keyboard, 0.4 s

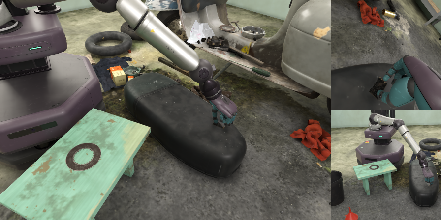R 228 559 566, -3 100 1, 95 3 -32, 12, tips 15 27 124, 15 67 125, 7 43 74, -10 40 66, -21 39 59. Camera 717, 2 66 75, 100 -2 0

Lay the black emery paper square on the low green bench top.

> a4 r1 w2 e11 x1
